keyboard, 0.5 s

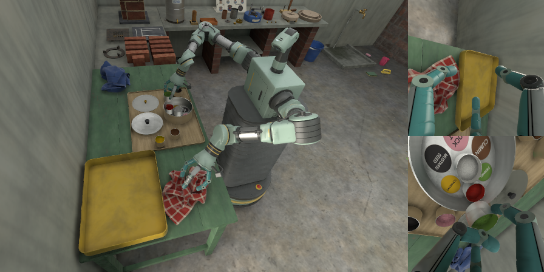R -130 906 1111, -38 90 -22, -78 -44 -46, 56, tips 0 29 102, 35 19 146, -34 19 147. L 15 781 422, -52 69 -51, -31 -70 -64, 80, tips 0 48 147, 42 -24 147, -42 -24 147. Base. Camera 1038, 7 76 65, 100 -9 0

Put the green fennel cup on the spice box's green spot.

R> d18 f6 s63 q13 x15
